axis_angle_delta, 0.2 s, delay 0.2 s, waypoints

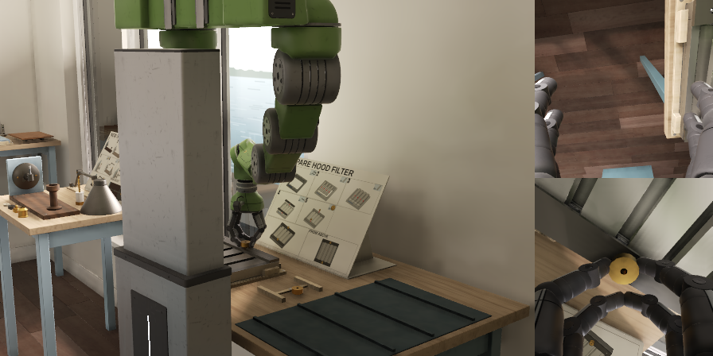R 341 304 57, 0 0 -100, -52 85 0, 21, tips 19 -18 146, 18 19 146, -18 5 141, -18 -5 141. L 269 553 148, 0 0 -100, -23 -97 0, 126, tips 18 74 147, 18 -74 147, -18 -74 147, -18 74 147. Base. Camera -861 -1151 626, 65 74 -20, 75 -66 0

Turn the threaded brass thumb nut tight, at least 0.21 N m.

right position: 0.4 -1.5 0.0; rotation: 0.01 0.00 -1.00 55.7; gripper: 0.6; thumb: 0.0 2.4 -1.1; index: 0.0 -3.5 -1.8; middle: 0.0 -1.8 -1.0; ring: 0.0 1.8 -1.0
left position: 0.0 0.0 0.0; rotation: -0.18 0.44 0.88 0.4
base: 0.1 0.0 -0.1
